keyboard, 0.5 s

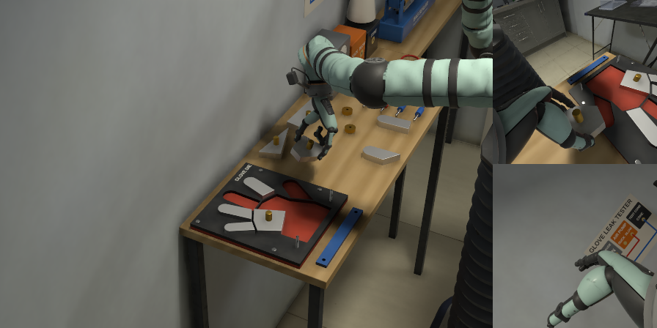R 294 614 1604, -90 -17 -41, -42 5 91, 81, tips 13 -10 103, 18 89 104, 3 89 105. L 122 1003 1389, -49 86 -15, -73 -31 61, 35, tips 13 -7 105, 12 -73 105, 6 -37 53. Base. Camera 1096, -1 60 80, 100 2 0

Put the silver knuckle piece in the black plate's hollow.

L> a15 r2 s20 i8 q39 x15
